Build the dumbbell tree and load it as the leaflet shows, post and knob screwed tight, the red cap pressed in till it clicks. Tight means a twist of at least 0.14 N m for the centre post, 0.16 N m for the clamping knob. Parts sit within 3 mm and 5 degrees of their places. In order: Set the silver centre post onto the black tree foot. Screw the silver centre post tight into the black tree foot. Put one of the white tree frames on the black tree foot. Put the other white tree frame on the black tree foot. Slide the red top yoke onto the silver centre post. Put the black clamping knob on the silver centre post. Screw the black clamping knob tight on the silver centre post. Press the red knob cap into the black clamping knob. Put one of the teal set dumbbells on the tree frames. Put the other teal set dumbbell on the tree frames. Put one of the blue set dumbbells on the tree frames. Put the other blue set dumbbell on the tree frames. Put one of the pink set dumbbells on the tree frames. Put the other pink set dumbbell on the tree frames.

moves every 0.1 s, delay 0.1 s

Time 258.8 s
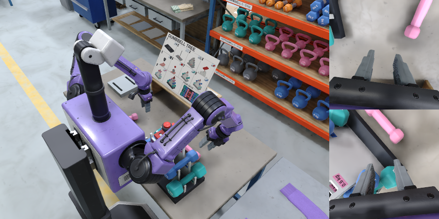C545 R544758444453588509588547507040e532647397 L470763519500600499452501588041e401661532

R487525526509481495500
R487526527509481494500
R486527527509481494500
R486526528509481495500
R487525527509481495500
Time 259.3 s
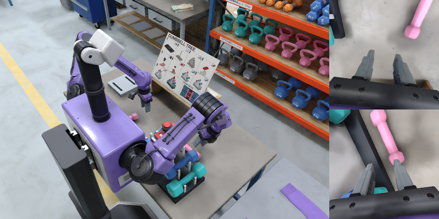C545 R539770457458590508584536540040e532655406 L470763519500600499452501588041e401661532

R488525525509482495500
R488524519507487496500
R489522513505492498500
R493514507
hold
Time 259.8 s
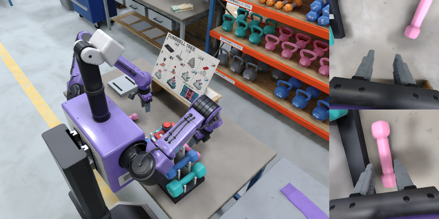C545 R533781466461592508575527561040e532664413 L470763519500600499452501588041e401661532

hold
hold
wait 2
R499506501500500499500
R497513502500499499500
R495517502
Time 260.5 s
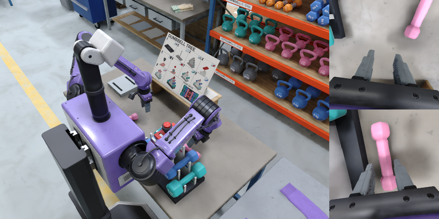C545 R533782466461592509575526561040e532666414 L470763519500600499452501588041e401661532

R494517501
R493516501
R493516501
R493516501
R493516501
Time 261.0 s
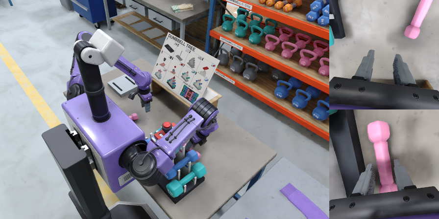C545 R530789467462592508575526561040e532671417 L470763519500600499452501588041e401661532

R495511501
hold
hold
hold
R500500500500500500474
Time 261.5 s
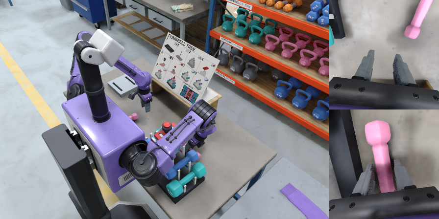C545 R529794468462592508575526561040e531675418 L470763519500600499452501588041e401661532

hold
hold
hold
R501493499
R501480498
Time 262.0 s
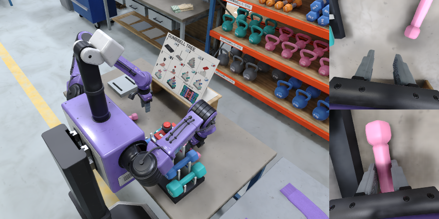C545 R528794468462592508575526561030e531675418 L470763519500600499452501588041e401661532

R503469496502498500500
R504464493505494499500
R505464489509489499500e510472475
R507463486512485499500e514473467
R510462484513484500500
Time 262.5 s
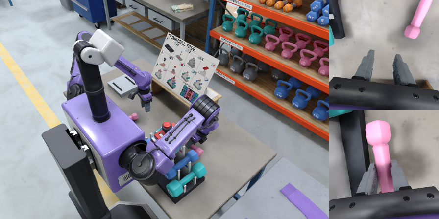C545 R530781465462592512569519569030e532664413 L469763519500600499452501588041e401661532

R511461482514483500500
R510461482514483499500
R509461481514483499500
R509461482514483499500
R510461481514482499500
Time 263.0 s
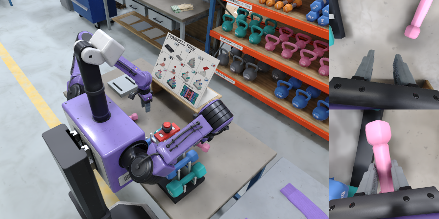C545 R535764457460589521548501587030e537653394 L470763519500600499452501588041e401661532

R510461482514482499500
R510462482513482499500
R508465483513483499500
R507468483514483499500
R506469482514483499500
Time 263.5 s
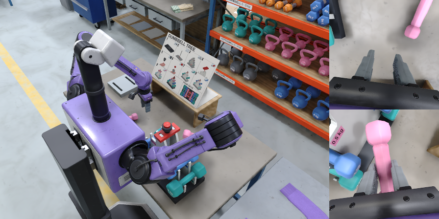C545 R539747449455585528522480595030e539648374 L470763519500600499452501588041e401661532

R506467478514483500500
R505468476514483499500e500507456
R502471476514483499500e500510457
R496476478514483499500
R490480479514483499500
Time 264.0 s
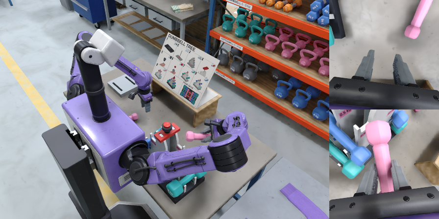C545 R541734439449579534496458591030e539649355 L470763519500600499452501588041e401661532

R481484481514482499500
R472488482514482499500
R462492484514482500500
R453495485514483500500
R449497486514483500500e496521474
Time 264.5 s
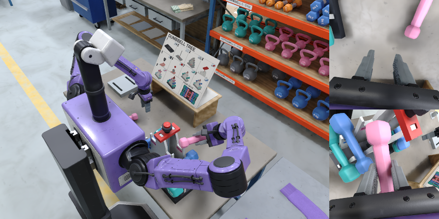C545 R529728431441572536472440575030e537655339 L470763519500600499452501588041e401661532

R450499487513483499500e497522476
R456503491511485499500e500518485
R465508498508490500500
R476510503
R488507503
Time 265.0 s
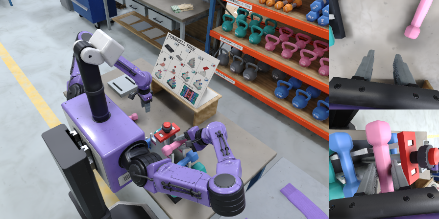C545 R509730428435567534456429555030e536662331 L470763519500600500452501588041e401661532

hold
hold
hold
R499505501
R498512502499500500500
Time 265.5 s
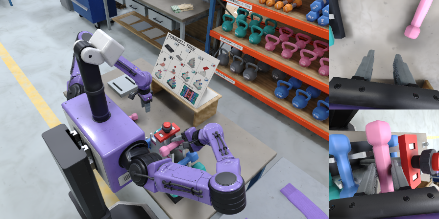C545 R507731428434567534456429555030e537663332 L470763519500600499452501588041e401661532

R498516502
R500516501
R500514500
R500512499
R500509499
